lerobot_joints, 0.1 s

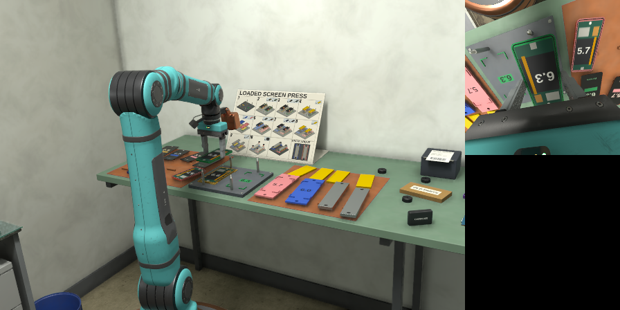R joints 4 -6 113 0 73 19, 578 -35 111, 0 1 -100, 39 92 0, 70. Base. Camera -1101 -532 683, 92 23 -32, 22 -97 -7
{"j1.pos": 4.0, "j2.pos": -6.4, "j3.pos": 113.5, "j4.pos": 0.3, "j5.pos": 72.8, "j6.pos": 18.6, "grip.pos": 63, "forward.pos": 0.0, "left.pos": 0.0, "turn_left.pos": 0.0}

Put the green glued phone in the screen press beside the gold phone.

{"j1.pos": 11.4, "j2.pos": -7.4, "j3.pos": 113.5, "j4.pos": 0.2, "j5.pos": 73.6, "j6.pos": 9.2, "grip.pos": 59, "forward.pos": -0.1, "left.pos": 0.0, "turn_left.pos": 0.0}
